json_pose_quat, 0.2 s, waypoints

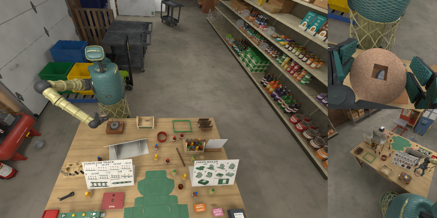R 514 -76 305, -77 22 -59, 29 96 -2, 89. Base. Camera 1571 180 1518, -61 25 -75, 31 95 6
{"arm": {"position": [0.514, -0.076, 0.305], "rotation": [0.448, -0.135, -0.882, -0.058], "gripper": 0.089}, "base": [0.000, 0.000, 0.000]}

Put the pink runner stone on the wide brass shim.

{"arm": {"position": [0.494, -0.022, 0.302], "rotation": [0.449, -0.131, -0.882, -0.060], "gripper": 0.077}}
